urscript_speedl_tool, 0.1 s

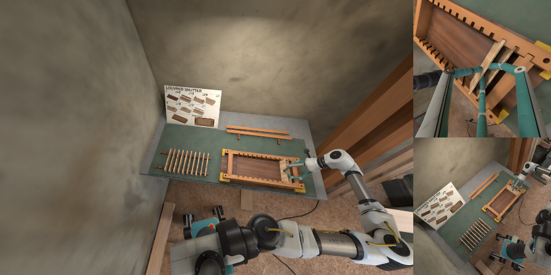R 497 925 293, -50 86 7, 85 51 -12, 17, tips 0 -4 198, 17 11 199, -17 11 199. Base. Camera 997, -1 86 51, 100 1 0

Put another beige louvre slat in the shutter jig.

speedl(in_tool([0.003, -0.001, 0.005, 0.00, 0.00, 0.00]), a=5)
rq_move(251)
set_thumb([0.000, 0.000, 0.000])
set_index([0.000, 0.000, 0.000])
set_middle([0.000, 0.000, 0.000])
set_base([0.000, 0.000, 0.00])
